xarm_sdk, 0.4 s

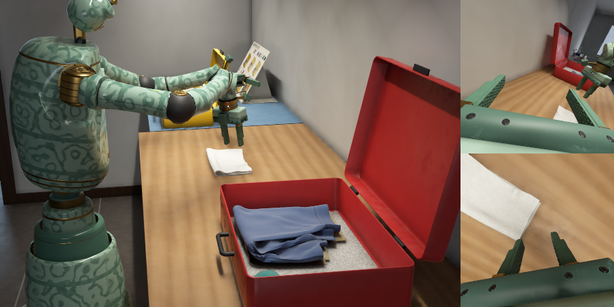R 575 -134 133, 14 4 -99, 66 -75 6, 49. L 696 203 252, 44 -89 -6, -90 -44 1, 110. Base. Camera 165 -2096 731, 19 93 -30, 98 -20 -2
right.set_servo_cartesian([575.4, -133.5, 132.7, 176.7, -7.5, 42.1])
right.set_gripper_position(375)
left.set_servo_cartesian([696.1, 202.6, 251.9, 170.9, -86.6, -54.5])
left.set_gripper_position(847)
base.move(0.0, 0.0, 0.0)

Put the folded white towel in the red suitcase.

right.set_servo_cartesian([575.8, -119.0, 104.5, 181.7, -6.7, 27.4])
right.set_gripper_position(360)
left.set_servo_cartesian([696.1, 202.5, 252.0, 170.5, -86.6, -54.1])
